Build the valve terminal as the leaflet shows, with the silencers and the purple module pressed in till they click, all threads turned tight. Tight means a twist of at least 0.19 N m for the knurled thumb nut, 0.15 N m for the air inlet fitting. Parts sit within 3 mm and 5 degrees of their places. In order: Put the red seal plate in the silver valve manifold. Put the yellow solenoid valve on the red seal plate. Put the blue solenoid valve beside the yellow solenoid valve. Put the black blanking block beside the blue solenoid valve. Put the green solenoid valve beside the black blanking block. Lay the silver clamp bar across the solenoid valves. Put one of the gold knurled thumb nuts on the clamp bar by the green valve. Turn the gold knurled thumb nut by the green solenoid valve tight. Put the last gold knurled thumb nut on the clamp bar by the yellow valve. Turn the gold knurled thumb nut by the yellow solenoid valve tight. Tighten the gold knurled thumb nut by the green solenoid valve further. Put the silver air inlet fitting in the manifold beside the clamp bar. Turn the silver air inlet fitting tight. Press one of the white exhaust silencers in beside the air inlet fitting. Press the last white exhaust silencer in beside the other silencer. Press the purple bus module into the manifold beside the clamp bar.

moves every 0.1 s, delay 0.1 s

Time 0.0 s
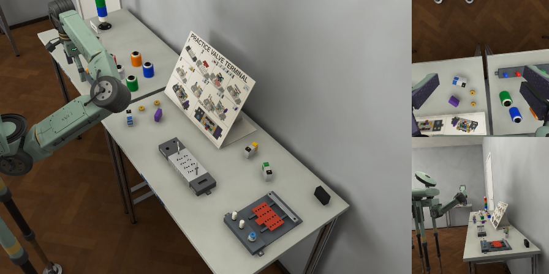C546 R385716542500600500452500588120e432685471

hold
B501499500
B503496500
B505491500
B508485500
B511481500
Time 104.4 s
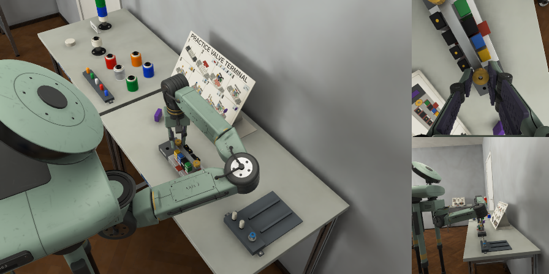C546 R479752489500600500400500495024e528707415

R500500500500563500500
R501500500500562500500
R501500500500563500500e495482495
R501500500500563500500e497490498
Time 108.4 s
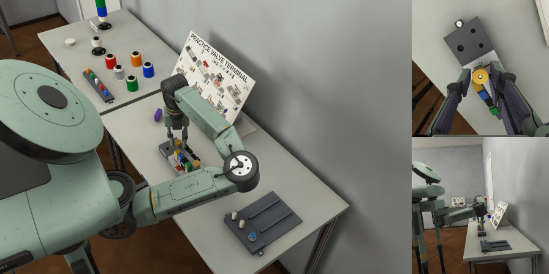C546 R478752489500600500598500521031e528706415

R501500500500439500500e499495499
R500500500500438500500e500500500
R501499500500440500500e499497500
R500500499500440500500e500501500
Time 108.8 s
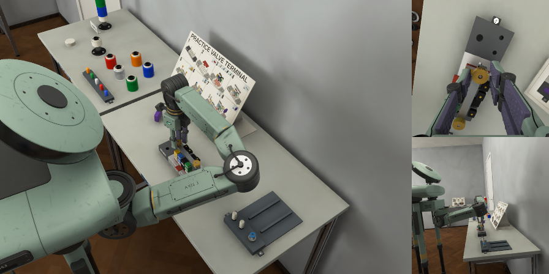C546 R479753489500600500546500589031e528706415

R500500500500438500500
R500500500500439500500e500500500
R500500500500439500500e500500500
R500500500500440500500e499495499
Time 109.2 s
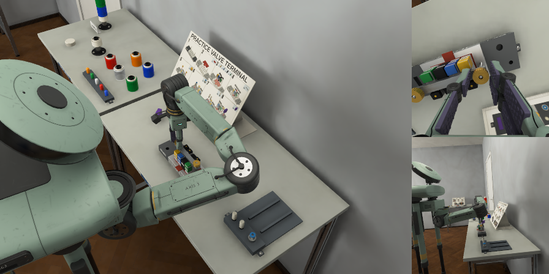C546 R479753489500600500462500592031e528707415

R500501500500440500500e500500500
R501500500500440500500e500501501
R500500500500438500500e499497500
R500500501500441500500
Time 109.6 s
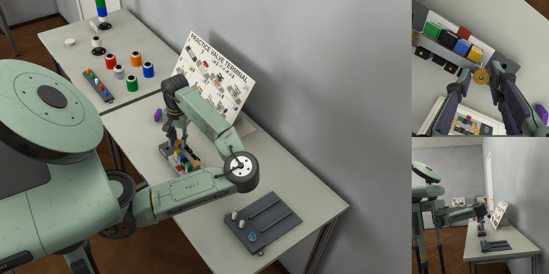C546 R479753489500600500405500531031e528707415

R500500500500457500500
R500500500500476500469
R500500500500512500500
R500500500500543500500
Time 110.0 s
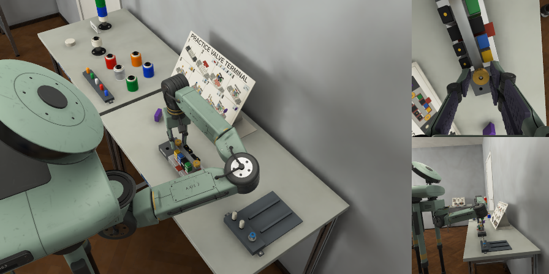C546 R479753489500600500405500469030e529708415

R500500500500560500500
R500500500500562500500
R500500500500564500500e493473493
R501500500500563500500
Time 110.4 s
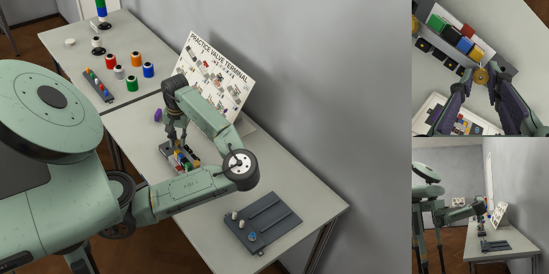C546 R479753489500600500408500539023e527702413

R501500500500562499500e497490497
R501500500500562499500e498496500
R501500500500563500500e501502500
R501500500500563500500e500500500
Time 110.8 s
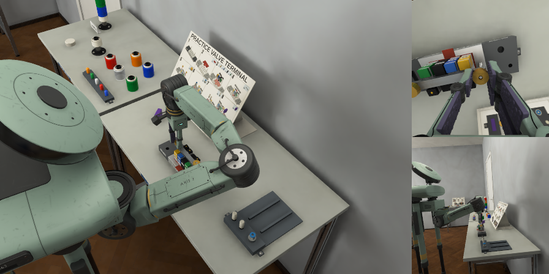C546 R478753489500600500473500596023e526696412

R501500500500562500500e501503501
R501500500499562500500e500499500
R501500499499563500500e500500501
R501500499499564500500e499498500
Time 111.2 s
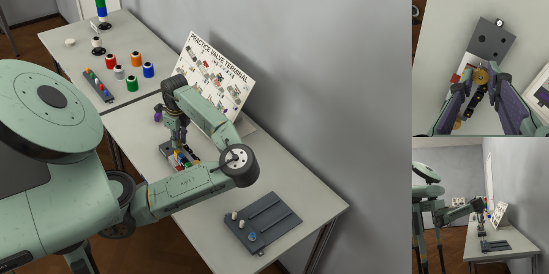C546 R478753489500600500558500581023e526696412

R501500499499563500500e500501500
R501500499500562500500e499499500
R501500499499562500500e500501501
R501500499499563500500e501503502
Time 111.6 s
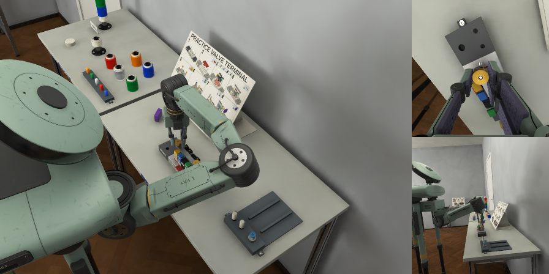C546 R478753489500600500600500505023e526696412

R501500499499563500500e500501501
R500500499500563500500e500501500
R500500499500562500500e500499499
R500500499500564500500e500501501
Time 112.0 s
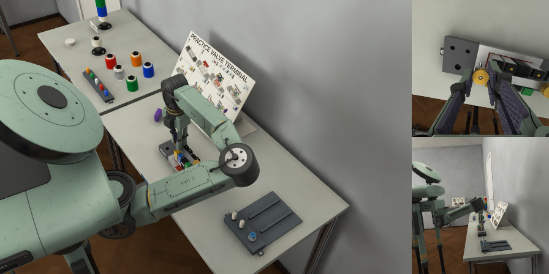C546 R479753489500600500566500425023e526696412

R500500499500562500500e500499499
R500500499500563500500
R500500499500563500500e498495499
R500500499500559500500e499497499
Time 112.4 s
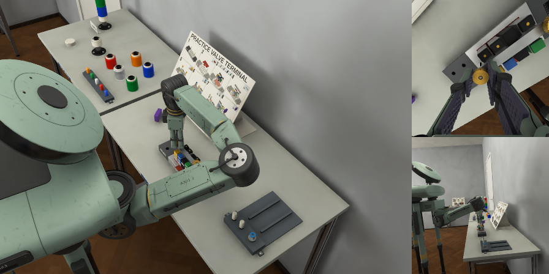C546 R479753489500600500483500402023e525694411

R500500500500538500500
hold
hold
hold
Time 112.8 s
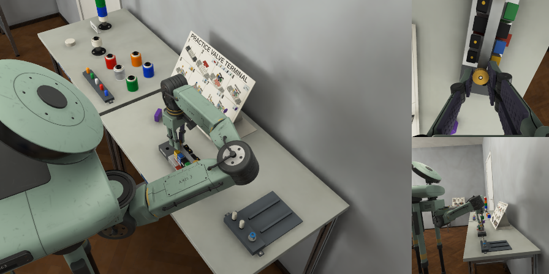C546 R479753489500600500433500426023e525692411

R500500500500476500510
R500500500500451500508
R500500500500439500500e508526506
R500500500500439500500
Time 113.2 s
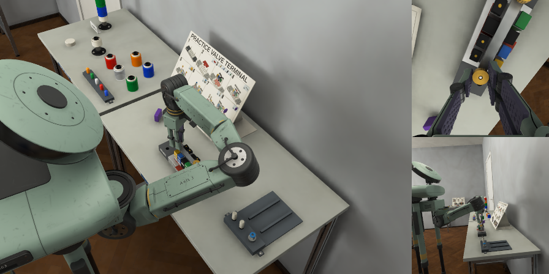C546 R479753489500600500460500408027e526696412

R499500500500439500500
R499500500500439500500
R500500500500439500500e501509504
R500500500500438500500e501504501
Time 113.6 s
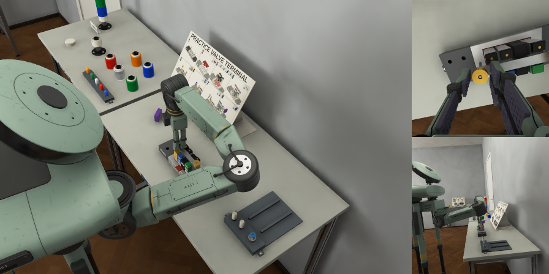C546 R478753489500600500544500410031e528705414

R500500500500439500500e500501501
R500500500500439500500e500499500
R500500500500438500500
R500500499500439500500e499496499
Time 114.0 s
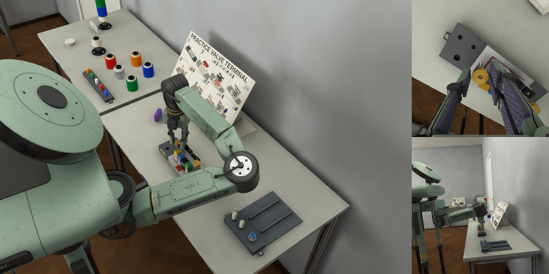C546 R479753489500600500598500478031e528706415

R500501499500439500500
R500500500500439500500e499495499
R500500500500439500500
R500500500500438500500e500498499
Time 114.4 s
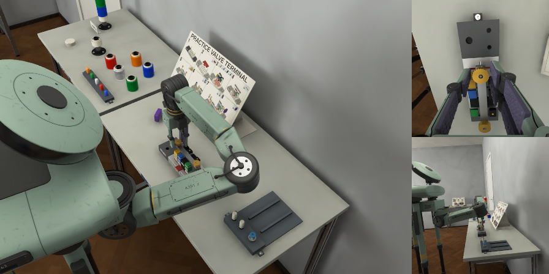C546 R478753489500600500580501560031e528706415

R500500500500439500500e500499499
R501500500500440500500e500499499
R500500500500438500500e500498499
R500500500500439500500
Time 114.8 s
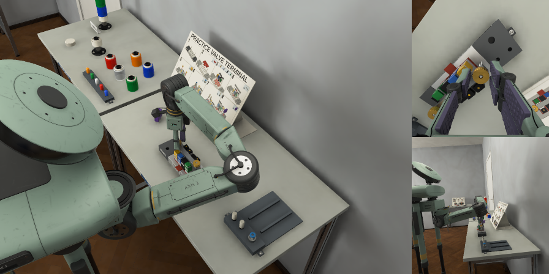C546 R479753489500600500503500600031e528706415

R500500500500439500500e500500500
R500500500500439500500e500500500
R500500500500440500500e500500500
R500500500500440500500e500499499
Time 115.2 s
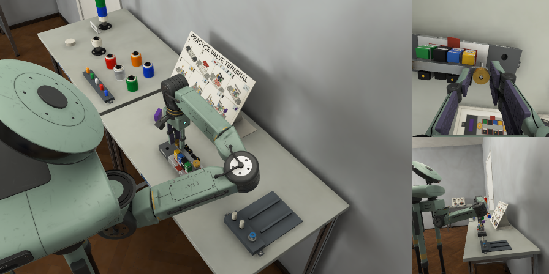C546 R479753489500600500425500566031e528706415

R500500501500440500500
R500500500500442500500
R500500500500455500500
R500500500500475500469
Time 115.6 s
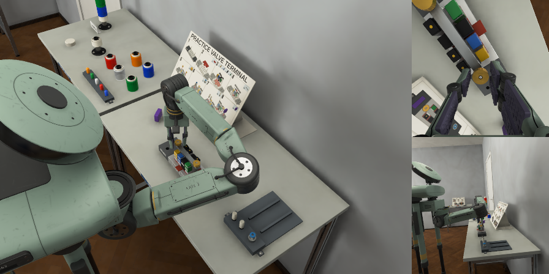C546 R479753489500600500401500487031e529709416

R500500500500511500500
R500500500500543500500
R500500500500560500500
R500500500500563500500
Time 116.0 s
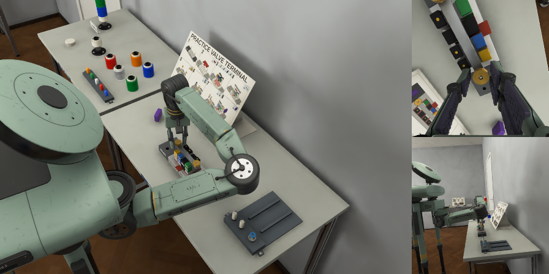C546 R479753489500600500400500493031e529709415

R500500500500562500500e495475493
R500500500500562500500
R500499500500563500500
R500499500500564500500e497490497
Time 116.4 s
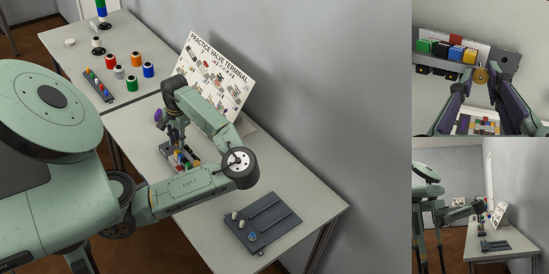C546 R479753489500600500432500574024e527699413

R500499500500562500500e499495497
R500499500500563500500e501501499
R500499500500562500500e500497498
R500499500500562500500e501502500
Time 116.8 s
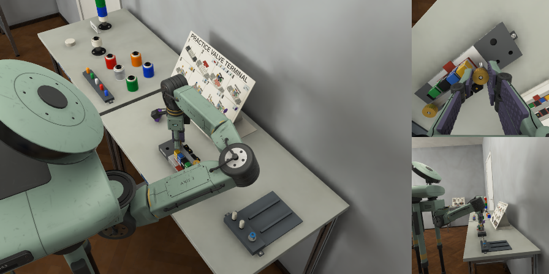C546 R478753489500600500516500599023e526696412

R500499500500563500500e499497499
R501499500500562500500e500501500
R501499500500563500500e500499499
R501499500500562500500e501503501
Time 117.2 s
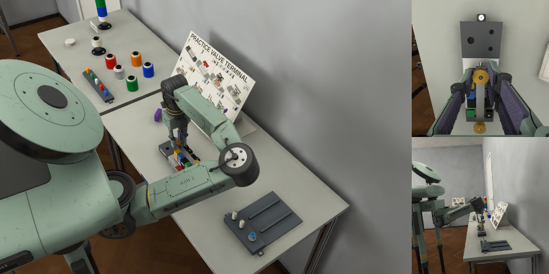C546 R478753489500600500587500549023e526696412

R501499500500563500500e499498500
R501499500500562500500e500502501
R501499500500563500500e499497499
R501499499500562500500e500501501
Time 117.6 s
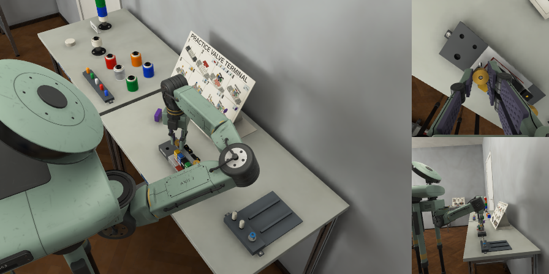C546 R478753489500600500593500462023e526696412

R501499499500563500500e499497499
R501499499500562500500e500501500
R501499499500563500500e498497500
R501499499500563500500e500502501
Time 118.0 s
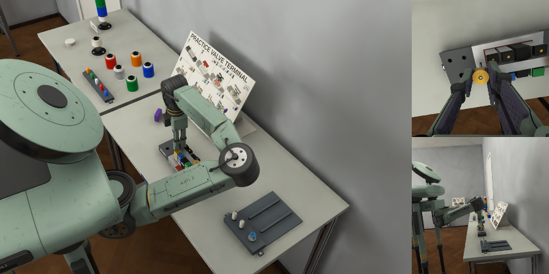C546 R478753489500600500529500404023e526696412

R501499499500563500500
R501499499500558500500e495486497
R500499499500538500500
hold
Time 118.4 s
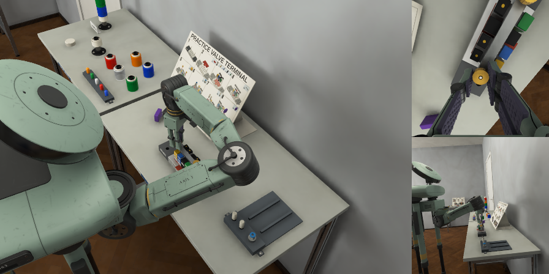C546 R479753489500600500445500416023e525693411

hold
hold
R500499500500476500510
R500499500500451500508
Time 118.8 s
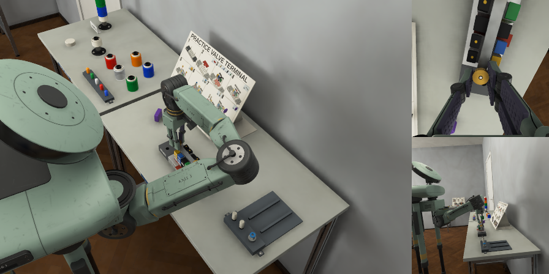C546 R479753489500600500434500425023e524692411

R500500500499440500500
R500501500500440500500e507525507
R499501500500439500500
R500500500500440500500
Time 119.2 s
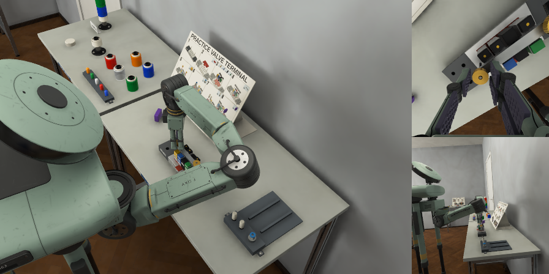C546 R479753489500600500505500400031e527700413

R500500500500439500500
R500500500500438500500e501506502
R500500499500439500500
R500500499500439500500e499496499
